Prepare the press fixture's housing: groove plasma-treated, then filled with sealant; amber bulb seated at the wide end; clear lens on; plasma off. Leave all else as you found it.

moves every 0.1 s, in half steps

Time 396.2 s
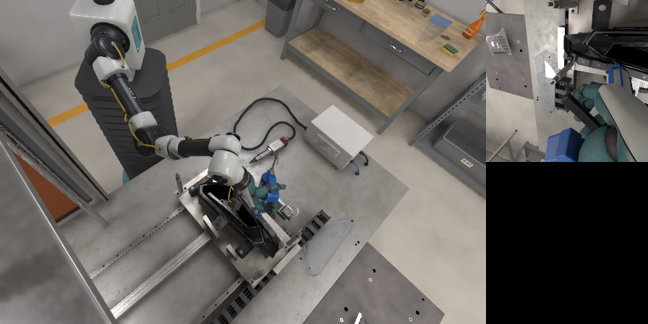C559 R547682329599514505487597479066t497515623i525605622m505587618r487571622l474584610e443684378

hold
hold
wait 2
Ri497487502m499494503
Rm498494503
Ri501494502m499488497
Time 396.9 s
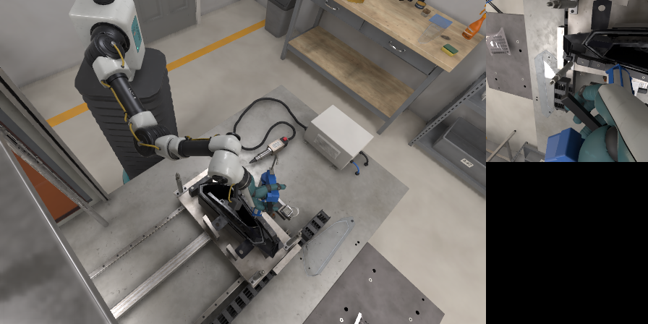C559 R547682329599515505487597479059t497515623i522594624m504583620r487571622l474584610e444684378

Ri502486501m500488497
Ri503486500m501488496
Ri501486500m501489495
Ri499487499m500489495
Ri498487498m500490494
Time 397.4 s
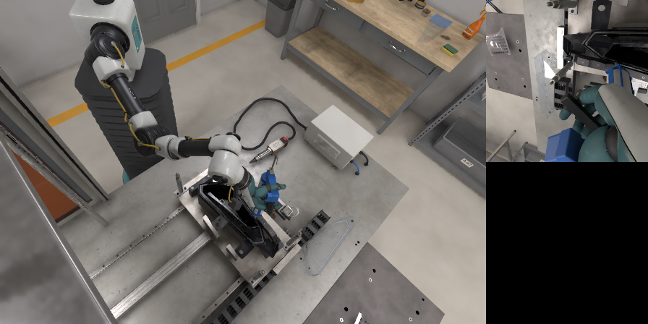C559 R547682329599515505487597479043t497514623i525578625m504566614r487570622l474583610e444684378

Ri498487498m500490494
Rt501514499i499487497m500490494r500491498
hold
hold
hold
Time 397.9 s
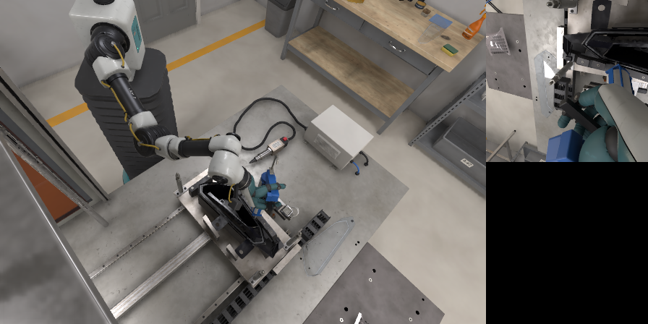C559 R547682329599515505487597479035t496514622i524567622m504560610r487567622l474581610e443684378

Ri500508500m500507501
Ri500513502m500506499
Ri500513502m501506498
Ri499513500m502511504
R494492503502500502500t500512499i497514499m502510504r501490498
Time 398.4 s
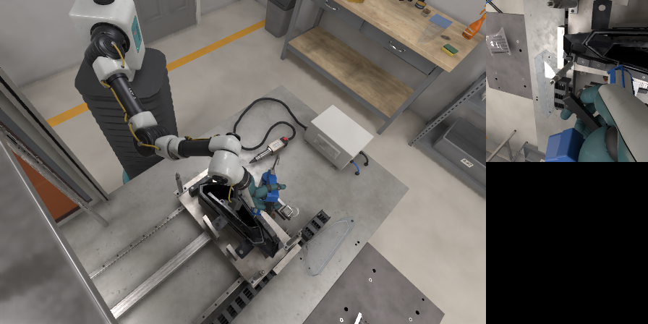C559 R547682329599514505487597479046t497515623i524582624m505569611r486570622l474583610e443684378

Rt499512499i498514499m502511504
R496494504i501513498m499511503r501489497
Rt499513499i502511498m498510502
Ri502508499m498507502
hold
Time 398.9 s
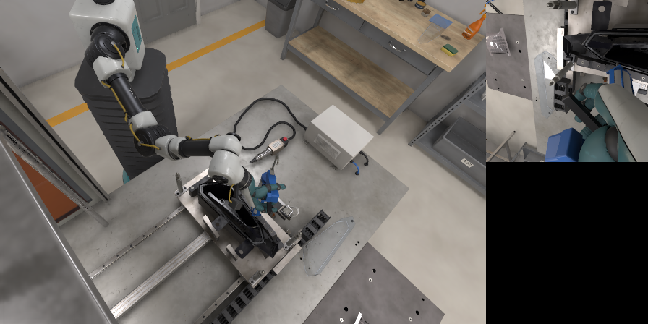C559 R547683329599515505486597478063t497515622i523601622m504586616r486570622l474583610e444684378

hold
hold
R481492510504496498500
R470492517504492496500
R470494517
hold
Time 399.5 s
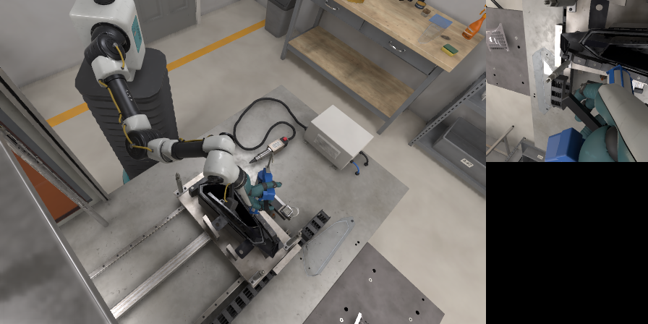C559 R545682331599513508489597479065t497516622i524604622m504587617r486570622l474583610e437684374

hold
hold
hold
R496492504
Ri497489502m500494503
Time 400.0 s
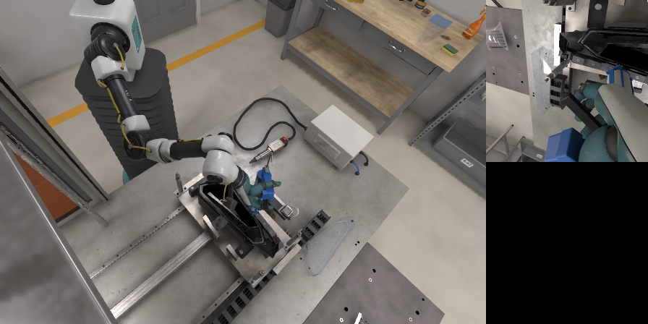C559 R544683331599513509489597479065t497516622i524604622m504587617r486570622l474583610e436685374

Ri498488502m499494503
Ri501494503m500490500
Ri502486501m500489498
Ri502486500m500489497
Ri501486500m500490498
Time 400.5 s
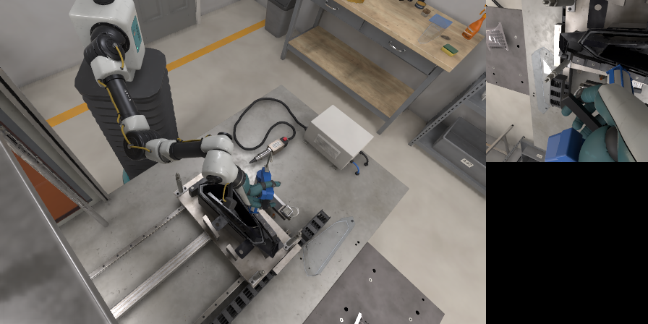C559 R544682331599513509489597479048t497516622i524584625m504573618r486570622l474583610e436685374

Ri500487499m500491498
Ri499487498m501491498
Ri499487498m501491498
Ri498487497m501492498
hold
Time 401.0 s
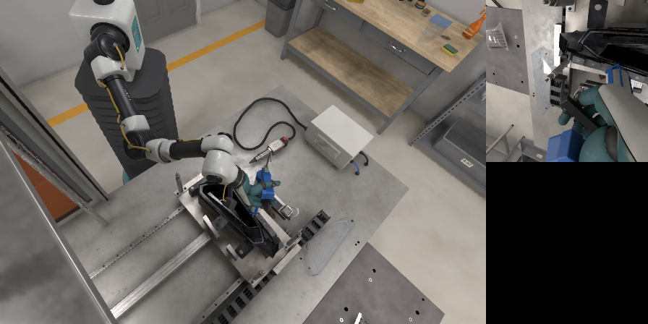C559 R544682331599513509489597479036t495515622i524570623m505562616r487568621l474582610e436685374

hold
Ri498490498m500495500
Ri499494501m500491497
Ri499495501
Rm500493496
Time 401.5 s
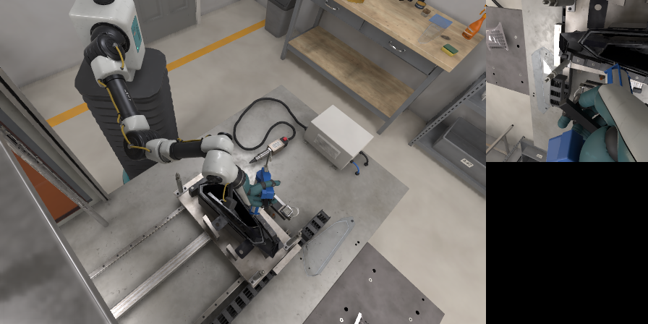C559 R544682331599513509489597479034t494514622i523567624m505559616r487567621l475581610e436684374

Rt503515500r500493498
hold
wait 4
Ri500509500m500506499
Ri500513502m501506499
Ri500513502m501506499
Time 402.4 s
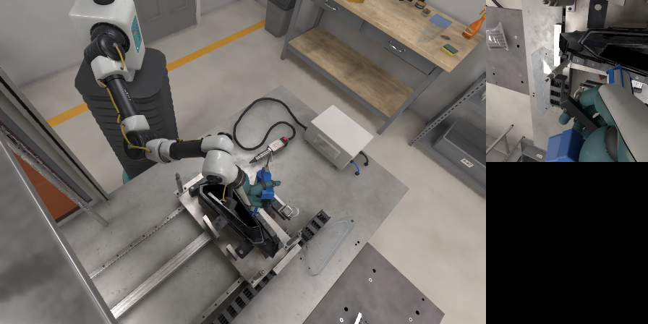C559 R544682331599513509489597479041t496515622i523576625m505564615r487568621l474582610e436685374

Rt500513499i499514500m502509502r501490498
Rt499513499i498514499m501511504
Ri498514499m500512504r501489497
Rt498512499i501514498m499511502l504492501
Ri502511498m499509500
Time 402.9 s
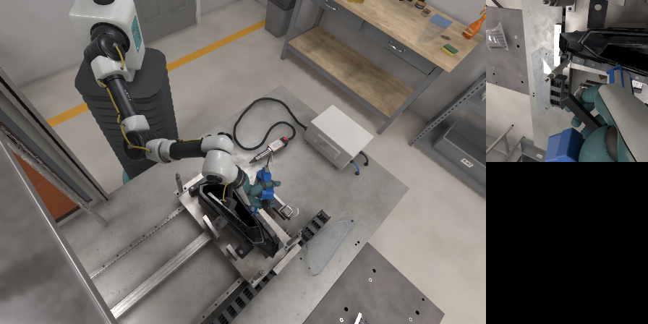C559 R544682331599513509489597479059t496515622i522598625m506579619r487570621l474583610e436685374

Ri503509498
hold
hold
hold
R489494509504498500500
R485494513504494500500
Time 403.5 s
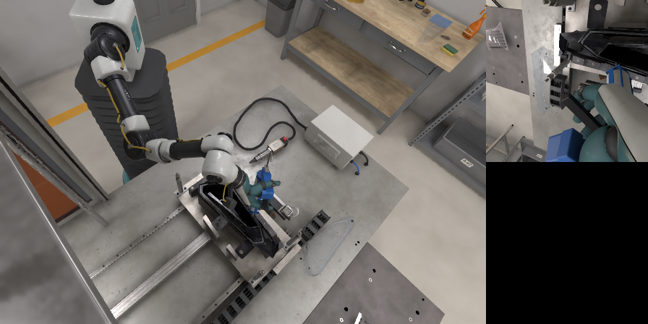C559 R544682331599513509489597479066t495515622i524607623m505585619r487570621l474584610e436685374

R482494516504494498500
R483492515504494498500
R487492513504496500500
hold
hold
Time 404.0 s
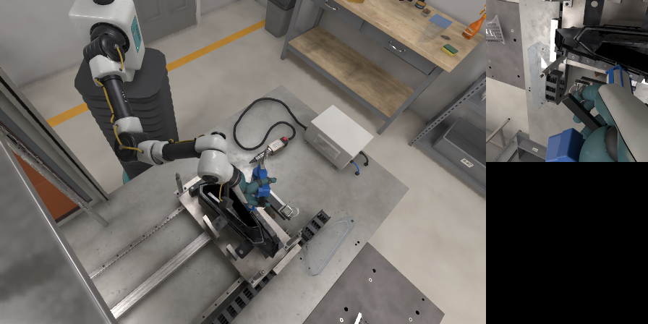C559 R541682334598511513491598480066t495515622i524607623m505585619r487570621l474584610e431684371

hold
hold
Ri497488503m499494503
Ri497486503m498494503
Ri500486503m499489498
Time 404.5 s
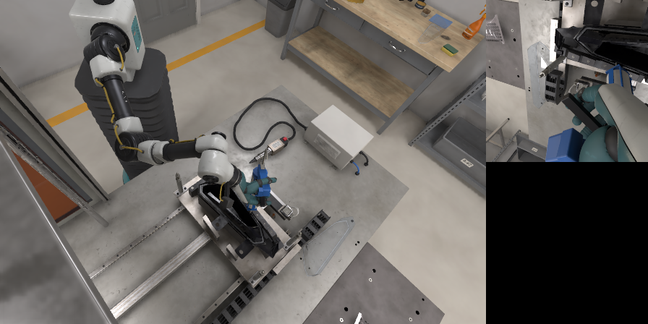C559 R541682334598512514491598480059t495515622i522597625m504581621r487570621l474584610e431684371

Ri502486501m500488496
Ri503486501m500488496
Ri501486500m500490498
Ri500486499m500491498
Ri499486498m501491497
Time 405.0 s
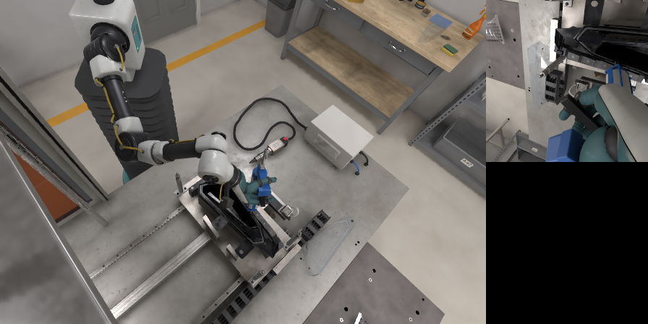C559 R541682334598512514491598480042t494515622i525578626m504564617r487569621l475583610e431684371

Ri499487498m501491497
Rt501514500i498487497m501491496r500491498
hold
hold
hold
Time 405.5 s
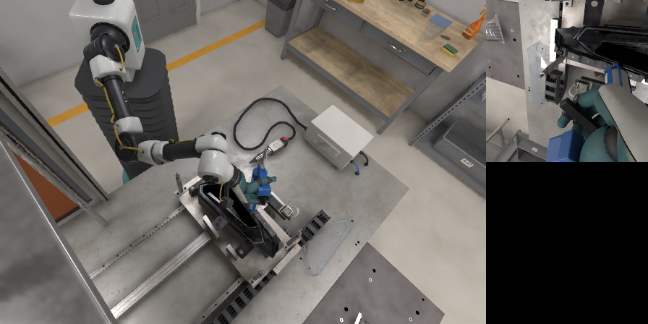C559 R541682334598512514491598480035t493513622i524567624m505559615r487567621l475582610e431684371

Ri498494500m500492497
hold
hold
hold
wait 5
Ri500509500m500506499
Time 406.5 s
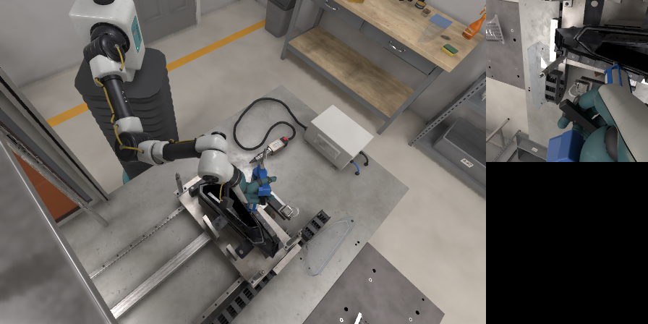C559 R541682334598512514491598480035t493513622i522567625m505558615r487566621l475582610e431684371

Ri500514502m501506499
Ri500514501m501506498
Rt500514500i498514500m502510503r500490497
Rt499513499i498514499m501511504
Ri499514498m500511504
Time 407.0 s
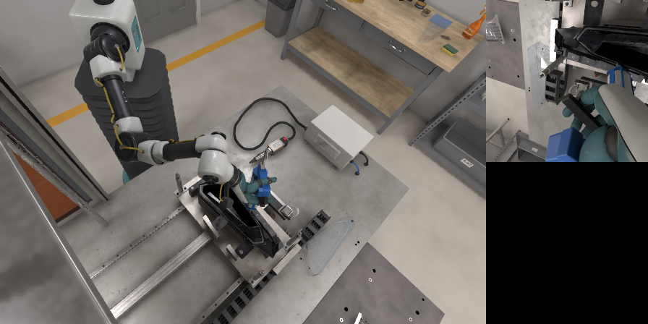C559 R541682334598512514491598480052t495514623i521590626m506572617r486569621l474583610e431684371

Rt498513499i501514498m499512503r501488497l505491501
Ri502511498m499510501
Ri502507498m499506500
hold
hold
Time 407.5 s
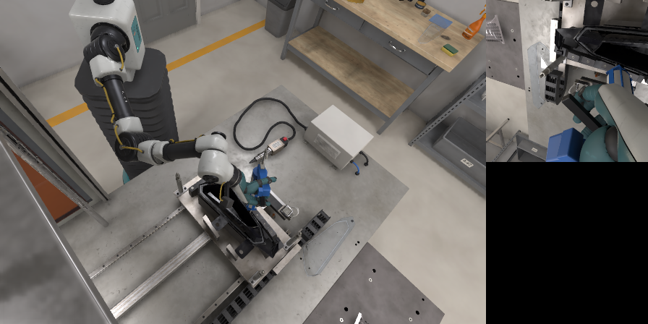C559 R541682334598512514491598480066t493514622i523606623m505585619r486569621l474584610e431684371

hold
R489492509504494500500
R485492515504488500500
R485492515502488500500
hold
hold
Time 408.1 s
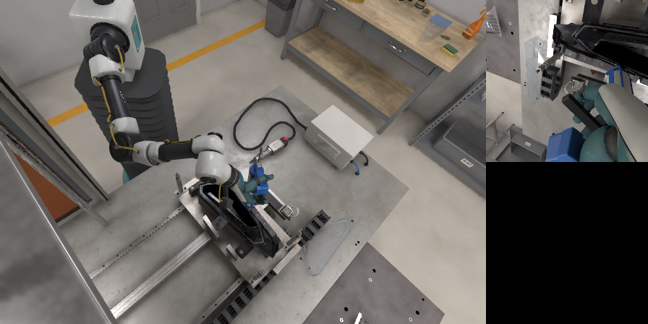C559 R540682336597511520493598479066t493514622i523606623m505585619r486569621l474584610e428682369

hold
hold
hold
Ri498486503m499494503
Ri499486503m498494503
